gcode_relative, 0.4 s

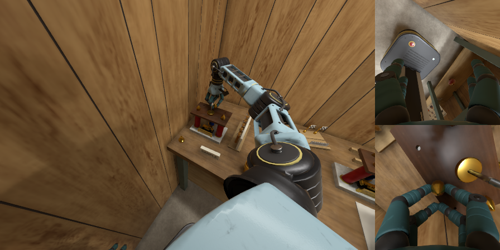R 467 -582 935, 0 0 -100, 24 97 0, 18, tips 18 -16 131, 19 18 131, -19 7 128, -19 -5 127. L 240 171 709, 11 -37 -92, 67 -65 34, 112, tips 19 66 131, 19 -66 131, -19 -66 131, -19 66 131. Base. Head -42 45. Camera 112 -56 1375, 53 -47 -71, -67 -74 0

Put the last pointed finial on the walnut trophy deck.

T1 G91 G1 X-5.0 Y-8.0 Z0.3 A0.1 B0.2 C-28.4 S2.9
